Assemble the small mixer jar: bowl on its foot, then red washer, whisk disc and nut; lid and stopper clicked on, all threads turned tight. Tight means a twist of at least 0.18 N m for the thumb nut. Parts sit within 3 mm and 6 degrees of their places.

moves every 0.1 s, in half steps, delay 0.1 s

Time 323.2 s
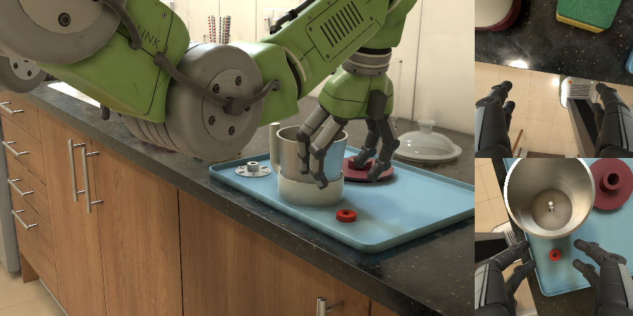C518 R538566443490597524593501536064t519457647i518536647m482536647r482465647e493526375 L455565514500600500568500427126t518574647i518426647m482426647r482574647e423526448

Rt500509500i500488500m500487500r500512500
Rt500512500i500488500m500488500r500511500
Rt500512500i500494500m500494500r500506500
Rt500513500i500495500m500496500r500504500
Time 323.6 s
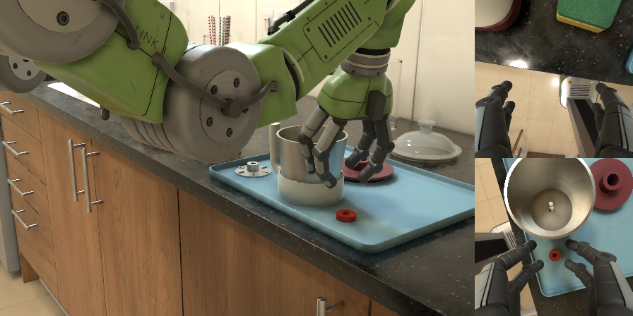C518 R538565443491597524593500536038t519470647i518523647m482523647r482477647e493526375 L455565514500600500568500427126t518574647i518426647m482426647r482574647e423526448

Rt500503499i500493498m500494498r500506498
R500516500t500506497i500487496m500488496r500512496
R501544498t500502499i500498499m500498499r500501499
R499554497t500507499i500496499m500496499r500504499
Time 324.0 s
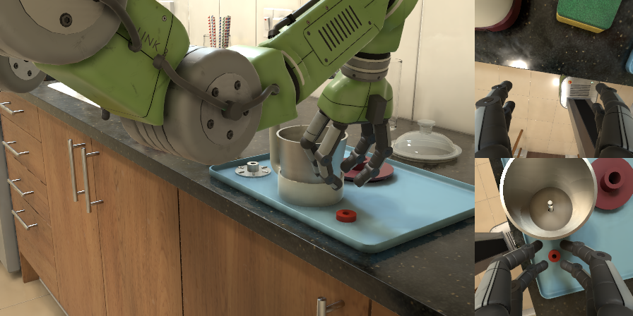C518 R538570443491597524593500537021t519478645i518514645m482515645r482485644e492528374 L455565514500600500568500427126t518574647i518426647m482426647r482574647e423526448

R499544497t500509499i500493498m500493498r500507498
R501526498t500498501i500505501m500504501r500496501
R498510499t500497501i500507502m500507502r500493502
Rt500496502
